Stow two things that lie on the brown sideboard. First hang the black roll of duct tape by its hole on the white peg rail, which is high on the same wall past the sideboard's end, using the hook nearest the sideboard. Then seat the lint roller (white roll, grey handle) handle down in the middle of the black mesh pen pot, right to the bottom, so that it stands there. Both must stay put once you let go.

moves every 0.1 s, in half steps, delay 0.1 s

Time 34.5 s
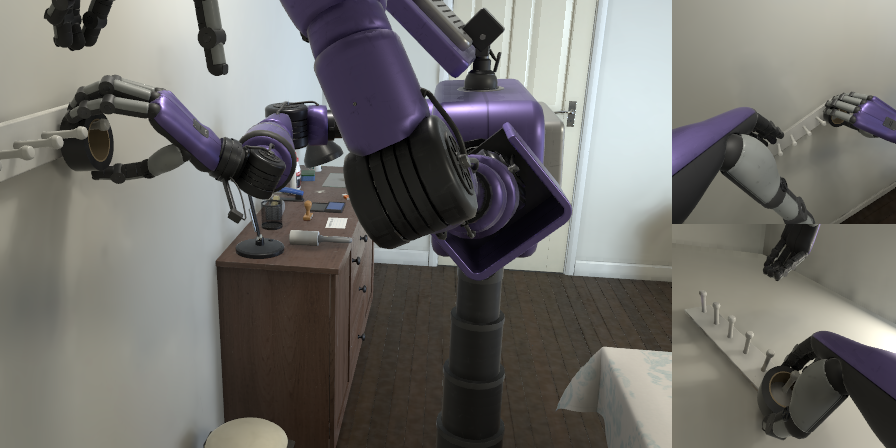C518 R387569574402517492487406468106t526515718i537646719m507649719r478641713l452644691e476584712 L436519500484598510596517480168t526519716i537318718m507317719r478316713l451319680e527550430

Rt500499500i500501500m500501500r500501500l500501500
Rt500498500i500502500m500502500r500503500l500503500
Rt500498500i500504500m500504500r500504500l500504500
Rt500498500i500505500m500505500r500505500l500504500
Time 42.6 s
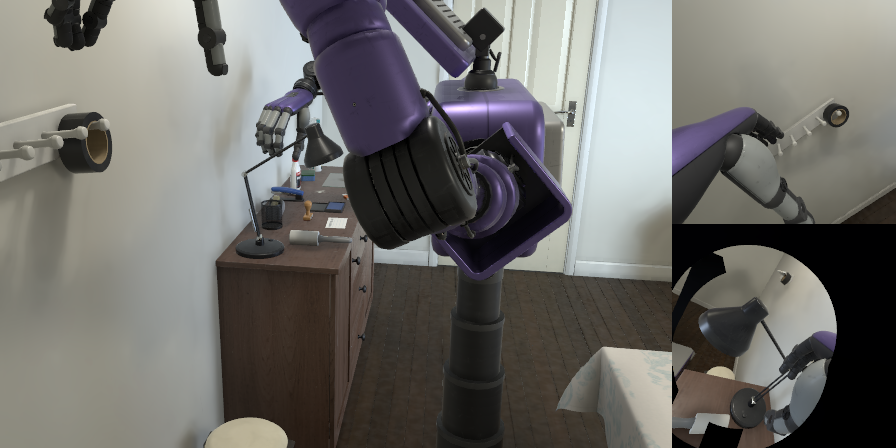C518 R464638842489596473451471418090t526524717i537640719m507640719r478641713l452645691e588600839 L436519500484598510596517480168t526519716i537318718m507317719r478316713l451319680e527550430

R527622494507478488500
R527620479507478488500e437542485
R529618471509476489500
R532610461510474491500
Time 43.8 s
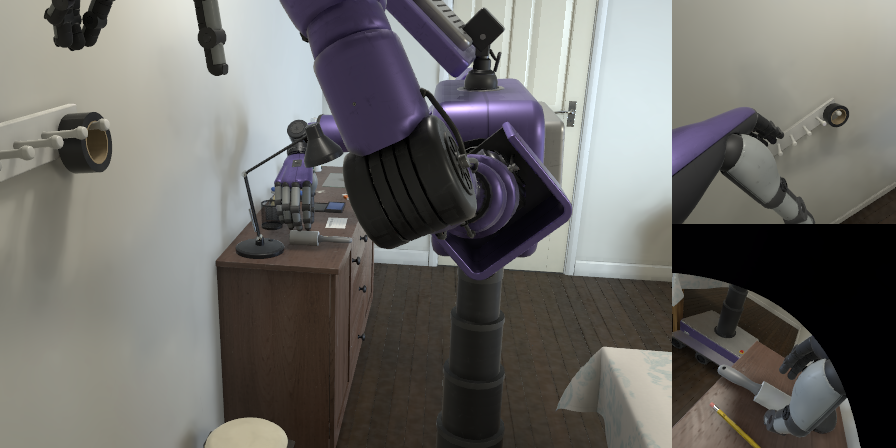C518 R481691827509598485485487402090t526524717i537640719m507640719r478641713l452645691e586613837 L436519500485598509596517480168t526519716i537318718m507317719r478316713l451319680e527550430

R502498499498500501500
R501506498t500509500i500492500m500492500r500492500l500493500
R499522496t500503500i500499500m500499500r500494500l500494500
R500538494t500511499i500495500m500498500r500495500l500494500e459530487
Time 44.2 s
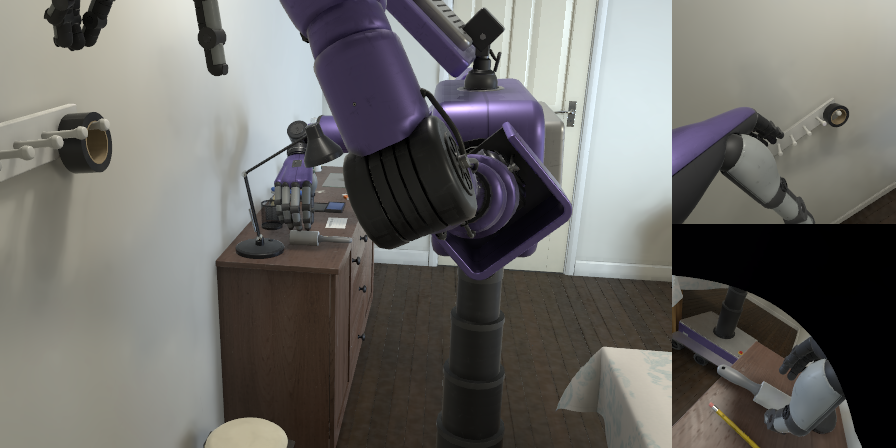C518 R481693826509598484485486402080t526529717i537635719m507636719r478635713l452640691e585614836 L436519500484598510596517480168t526519716i537318718m507317719r478316713l451319680e527550430

R502550493t500503500i500496500m500495500r500495500l500497500e461532487
R505548494500500500500t500503500m500495500l500496500e463534486
R506538492t500502501i500496500m500495500l500496500e467532487
R505522494t500504500m500499500e469524488
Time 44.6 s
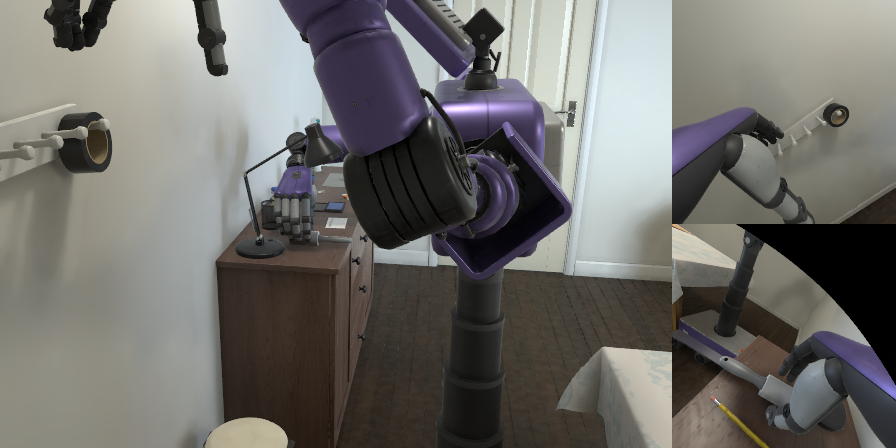C518 R481703825510598483485485402072t527533717i537631719m507632719r478630713l452635691e584617835 L436519500485598510596517480168t526519716i537318718m507317719r478316713l451319680e527550430

R504508499501500502500t501515498i500493499m500496499
Rt500502500i500499500m500499500
R504498499t499496501m500499501
Rt499492501m500500501
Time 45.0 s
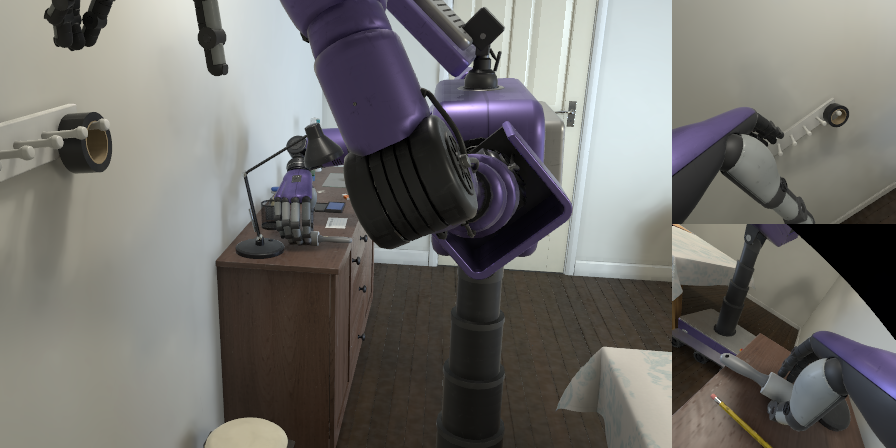C518 R481704824509598483486485402064t527538717i537628719m507630719r478630713l452634691e584618835 L436519500484598510596517480168t526519716i537318718m507317719r478316713l451319680e527550430

hold
hold
hold
hold
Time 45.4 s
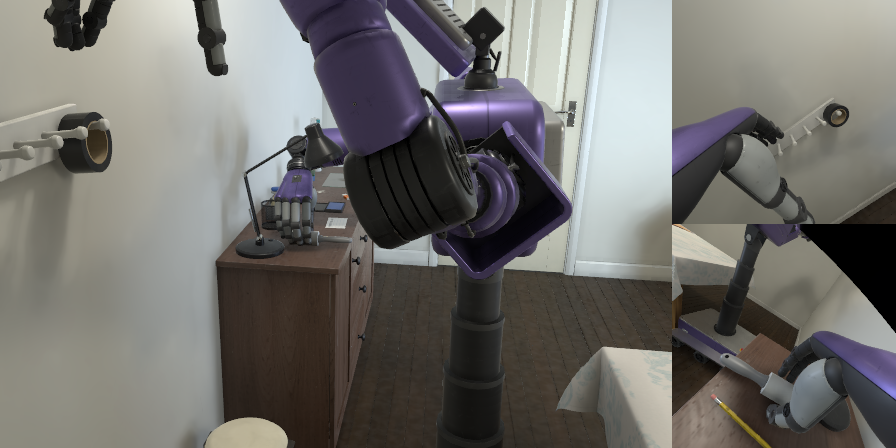C518 R481704824509598484486485402068t526535718i537629719m507629720r478630713l452634691e584618835 L436519500485598510596517480168t526519716i537318718m507317719r478316713l451319680e527550430

hold
hold
hold
hold
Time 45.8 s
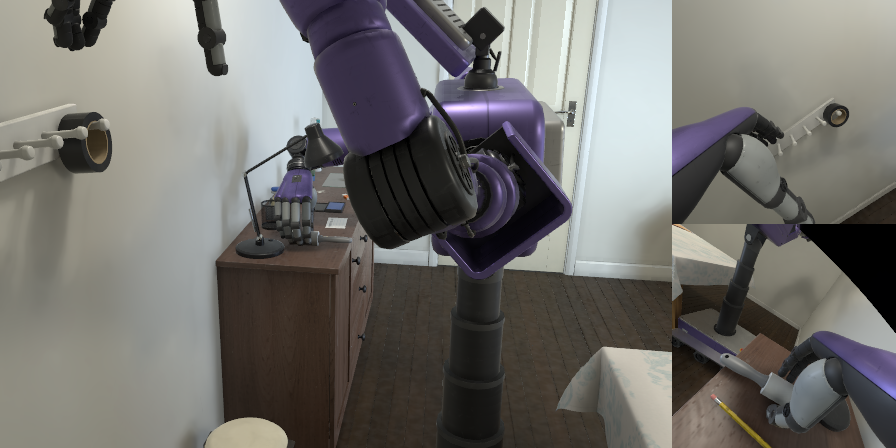C518 R481704824509598484486485402068t526535718i537629719m507629720r478630713l452634691e584618835 L436519500485598510596517480168t526519716i537318718m507317719r478316713l451319680e527550430

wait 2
Rt500509500i500493500m500491499r500491500l500493500
Rt500512500i500489500m500487499r500488500l500489500
Rt500512500i500489500m500488500r500488500l500489500
Rt500499500i500499500m500501500r500496500l500495500
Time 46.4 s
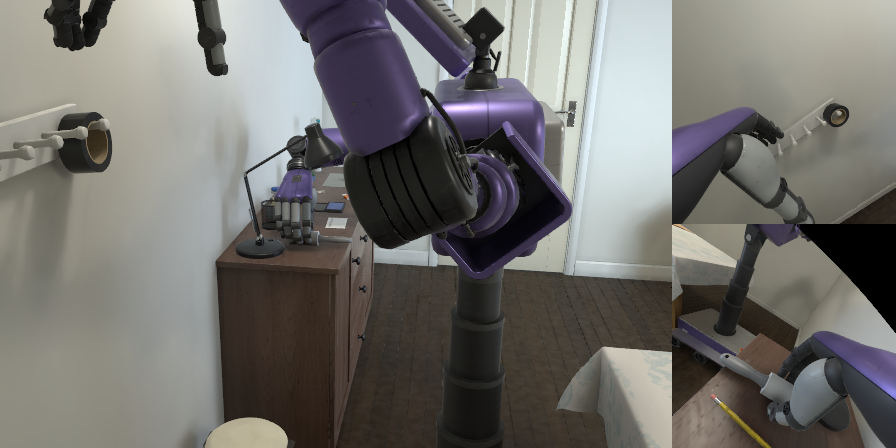C518 R481704824509598484486485402050t526544718i537620719m507619719r478620713l452625691e584618835 L436519500485598510596517480168t526519716i537318718m507317719r478316713l451319680e527550430

Rt500500499i500503500m500503500
Rt500505498i500501499m500502499
Rt501507498i500498499m500499499r500499499
hold
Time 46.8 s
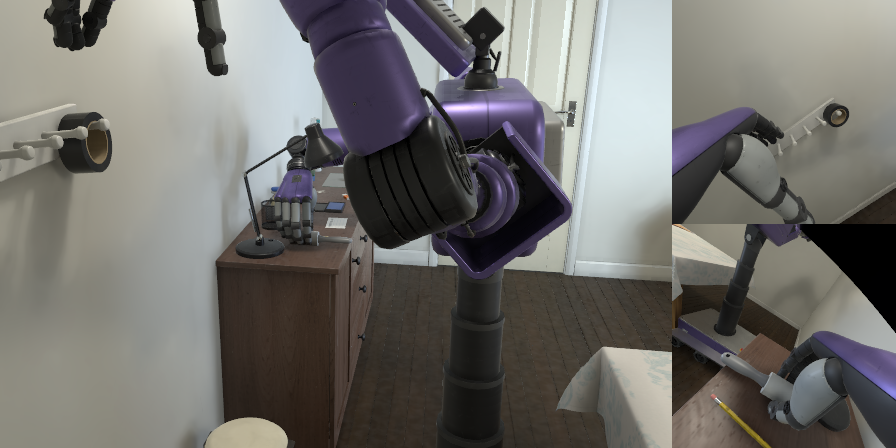C518 R481704824509598484486485402050t526545717i537621719m507621719r478619713l452622691e584618835 L436519500485598510596517480168t526519716i537318718m507317719r478316713l451319680e527550430

Rt500506499i500497500m500498500l500498500
hold
hold
Ri499496500m500498500
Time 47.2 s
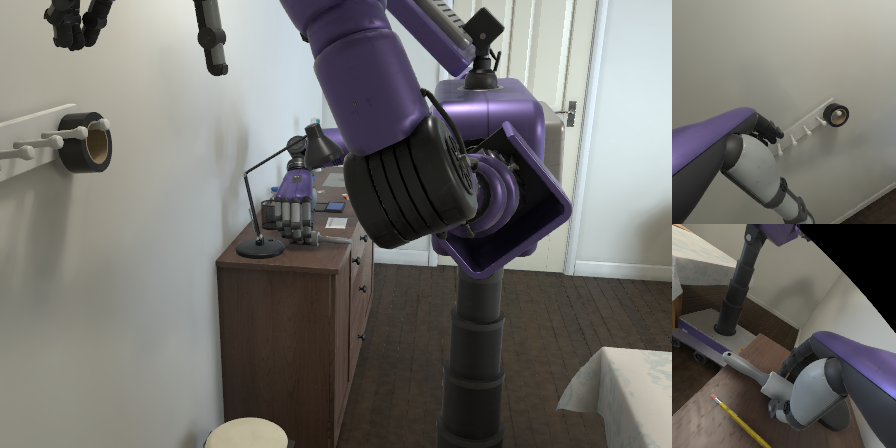C518 R481704824509598484486485402048t527546717i537621719m507620719r478618712l452620691e584618835 L436519500485598510596517480168t526519716i537318718m507317719r478316713l451319680e527550430

hold
Ri500496499l500499500
Rt500507500i500495499m500498500
hold
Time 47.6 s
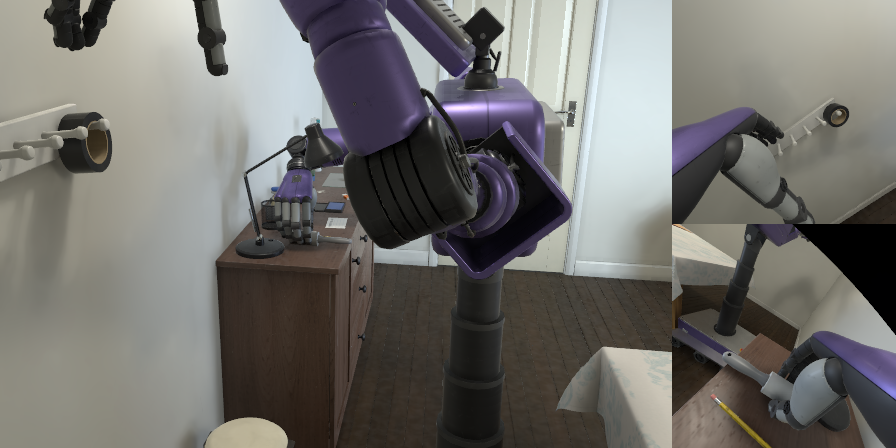C518 R481704824509598484486485402048t527545717i537620719m507619719r478618712l452619691e584618835 L436519500485598510596517480168t526519716i537318718m507317719r478316713l451319680e527550430

R502488499t500507499m500498499l500499500
R502468499
R504452501
R504450501t499508498i500495499m500497499r500500501l500499500
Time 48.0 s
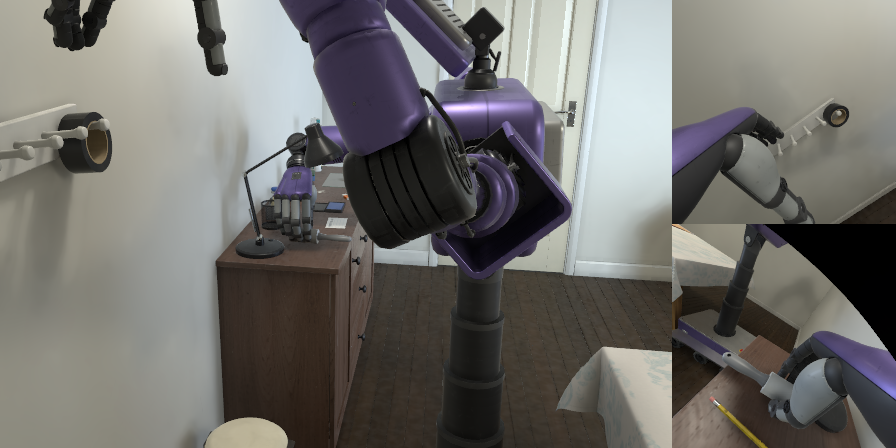C518 R481699824509598484486485402048t527545717i537620719m507619719r478618712l452619691e585615836 L436519501485598509597517480168t526519716i537318718m507317719r478316713l451319680e527550430

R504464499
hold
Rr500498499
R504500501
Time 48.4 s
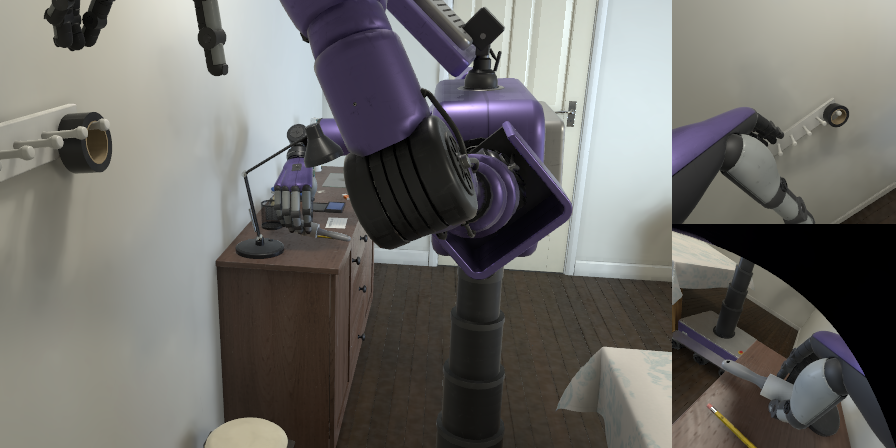C518 R481694824509598484486485402047t526546717i537619719m507619719r478618713l452618691e586614836 L436519500485598510596517480168t526519716i537318718m507317719r478316713l451319680e527550430

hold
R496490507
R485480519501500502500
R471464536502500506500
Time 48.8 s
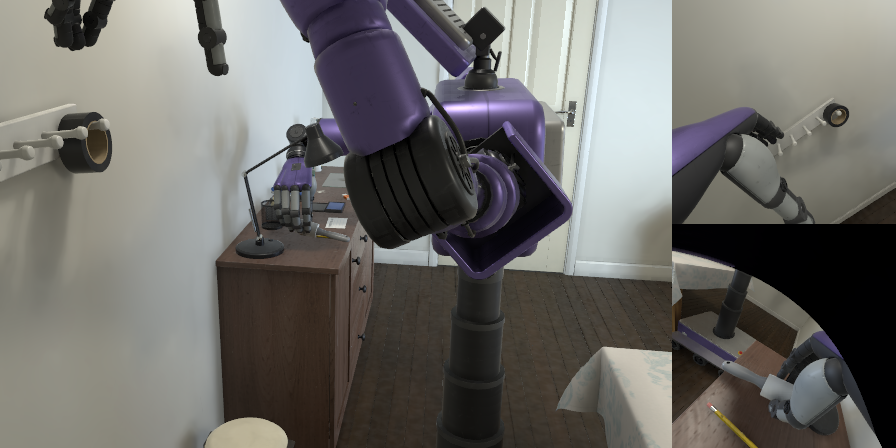C518 R479692826509598483486485402047t526546717i537619719m507619719r478618713l452618691e584615836 L436519500484598510596517480168t526519716i537318718m507317719r478316713l451319680e527550430

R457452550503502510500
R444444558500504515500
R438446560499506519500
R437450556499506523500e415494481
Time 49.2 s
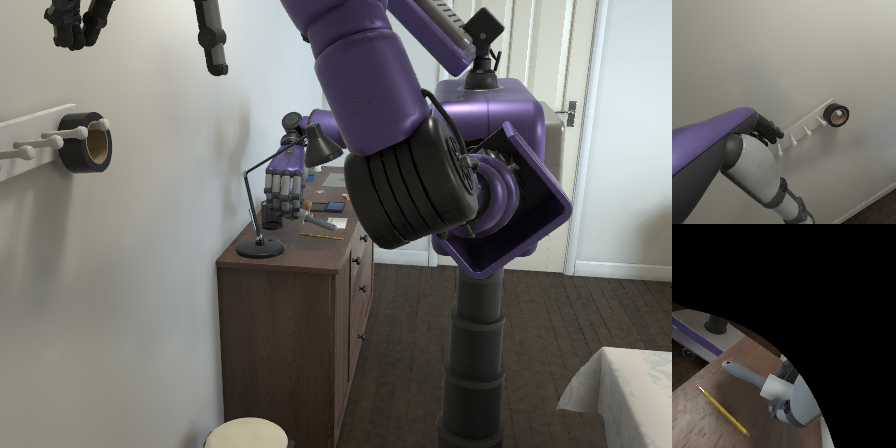C518 R466681839498598481485480403047t526546717i537619719m507619719r478618713l452618691e572615834 L436519500484598510596517480168t526519716i537318718m507317719r478316713l451319680e527550430

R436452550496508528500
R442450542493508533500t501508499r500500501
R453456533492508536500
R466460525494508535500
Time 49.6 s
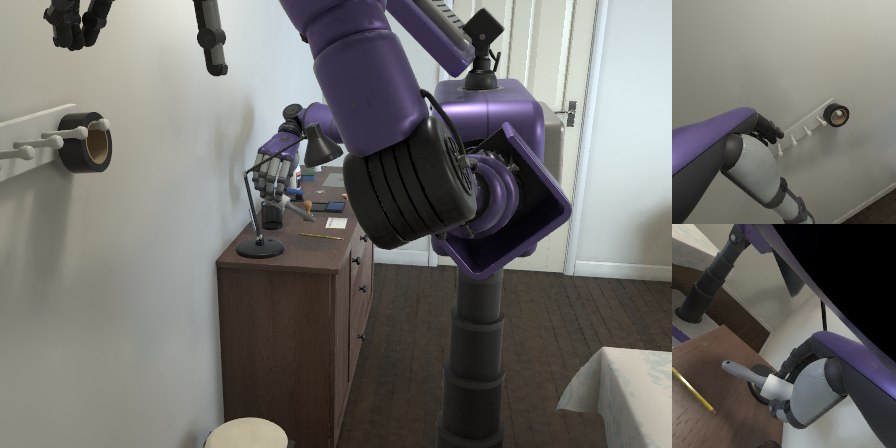C518 R451671848474593472486468406047t526546717i537619719m507619719r478618713l452618691e563614831 L436519500484598510596517480168t526519716i537318718m507317719r478316713l451319680e527550430

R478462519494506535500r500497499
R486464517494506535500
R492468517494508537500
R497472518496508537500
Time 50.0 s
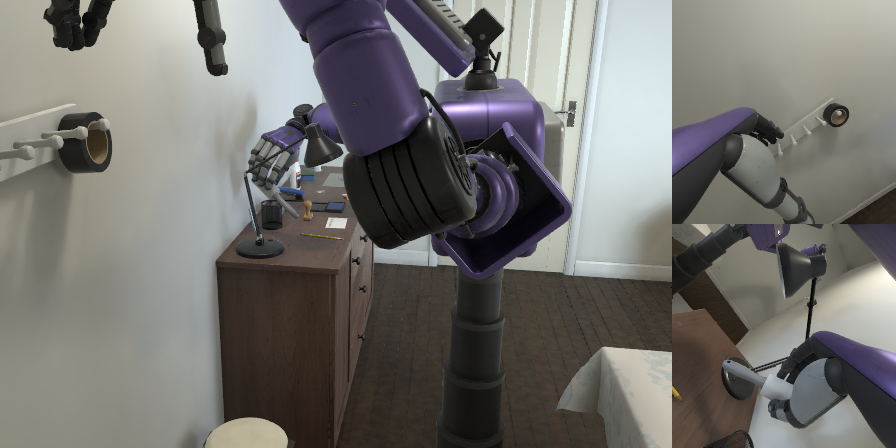C518 R445662852450581469491459409047t527546718i537619719m507618719r478617713l452618691e569616833 L436519500485598510597517480168t526519716i537318718m507317719r478316713l451319680e527550430

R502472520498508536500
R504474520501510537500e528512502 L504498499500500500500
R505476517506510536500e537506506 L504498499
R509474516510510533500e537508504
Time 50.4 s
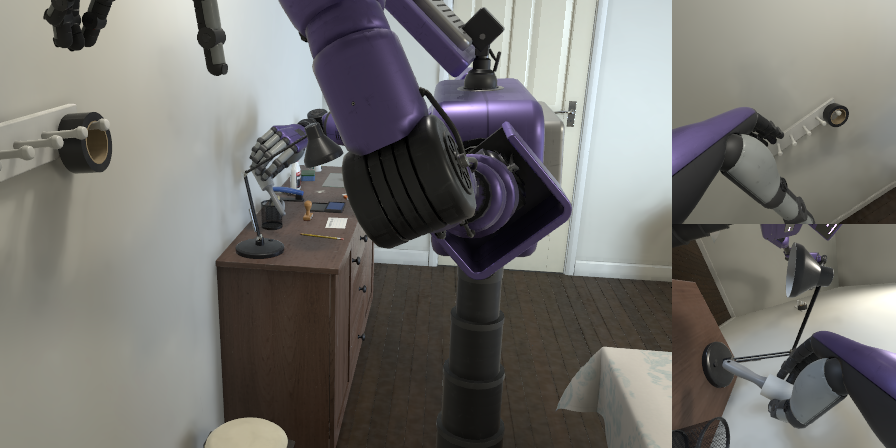C518 R442656856428565474495459409047t527546718i537619719m507618719r478617713l452618691e584618835 L436519500485598510597516480168t526519716i537318718m507317719r478316713l451319680e526549430

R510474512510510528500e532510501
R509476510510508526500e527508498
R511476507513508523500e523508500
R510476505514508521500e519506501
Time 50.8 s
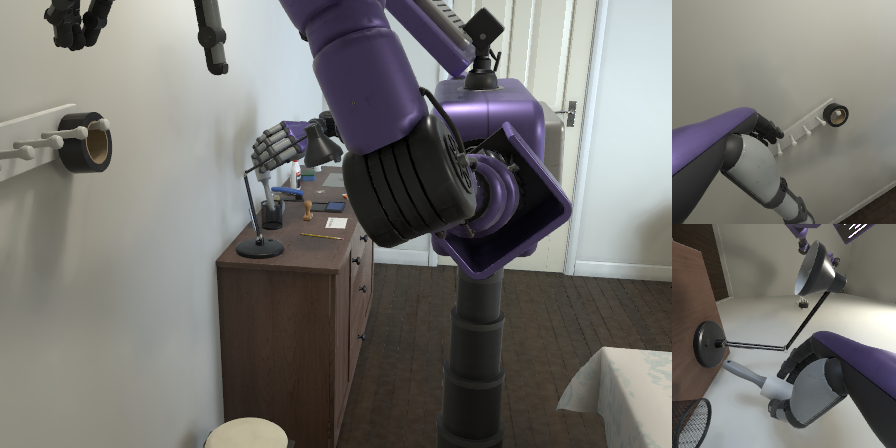C518 R441649859415551486495467406047t527546718i537619719m507618719r478617713l452618691e599615837 L436519500485598510597517480168t526519716i537318718m507317719r478316713l451319680e526550430

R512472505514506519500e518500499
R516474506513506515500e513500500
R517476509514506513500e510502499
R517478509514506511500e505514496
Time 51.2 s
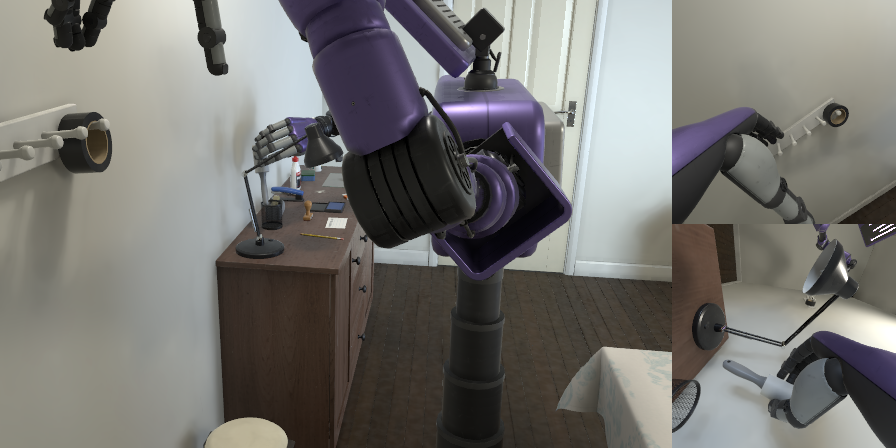C518 R441643862409542497493477403047t527546718i537619719m507618719r478617713l452618691e610608838 L436519500485598510597517480168t526519716i537318718m507317719r478316713l451319680e526549430

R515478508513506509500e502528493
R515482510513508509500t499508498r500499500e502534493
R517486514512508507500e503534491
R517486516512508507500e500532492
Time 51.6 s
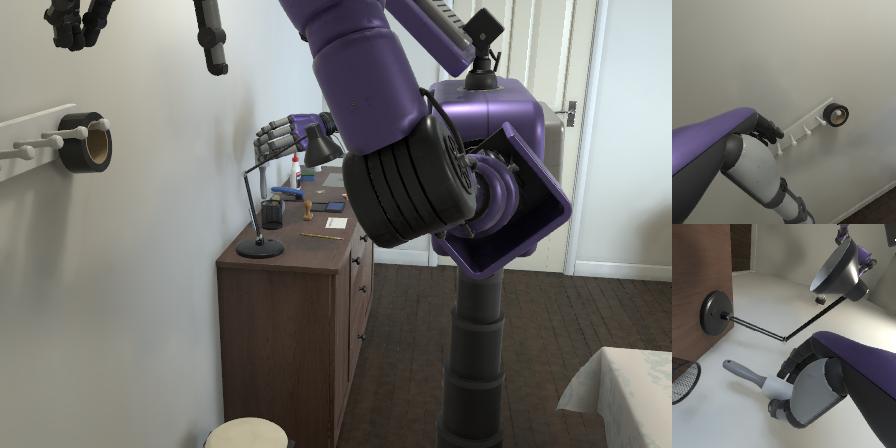C518 R442640865407537507487487402047t527546717i537619719m507618719r478617713l452618691e616612837 L436519500485598510597517480168t526519716i537318718m507317719r478316713l451319680e526549430

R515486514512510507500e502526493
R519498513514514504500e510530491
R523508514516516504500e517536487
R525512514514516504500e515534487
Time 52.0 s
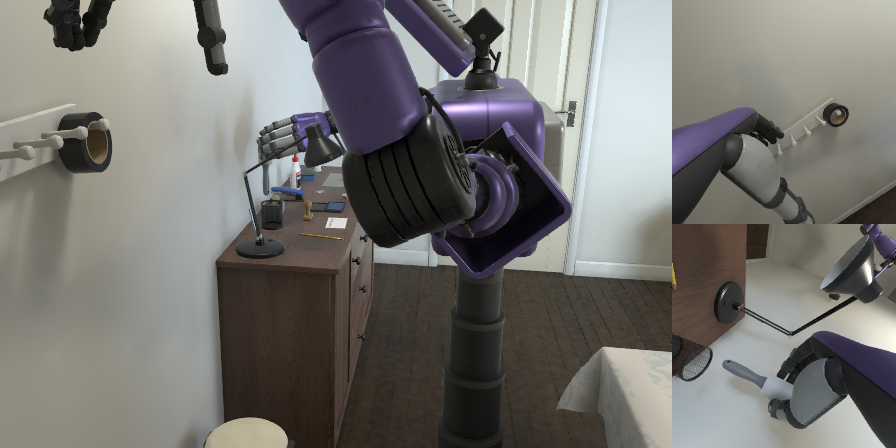C518 R446639871408533521477499403047t527546717i537619719m507618719r478617713l452618691e624620833 L436519500485598510597516480168t526519716i537318718m507317719r478316713l451319680e526549430

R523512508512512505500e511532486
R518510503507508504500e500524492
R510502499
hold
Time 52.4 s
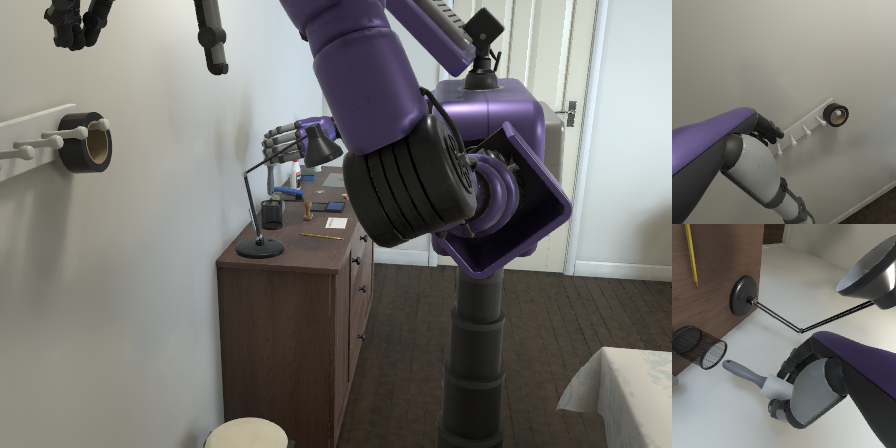C518 R449642874409529531469505405047t527546717i537619719m507618719r478617713l452618691e629628830 L436519500485598509597517480168t526519716i537318718m507317719r478316713l451319680e526549430

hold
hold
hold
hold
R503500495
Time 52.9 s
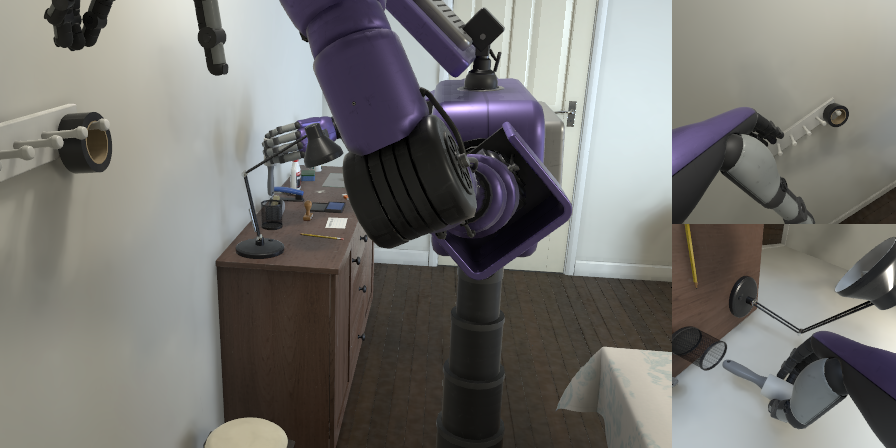C518 R449641874409529530470504405047t527546717i537619719m507618719r478617713l452618691e629627830 L436519500485598510597517480168t526519716i537318718m507317719r478316713l451319680e526550430

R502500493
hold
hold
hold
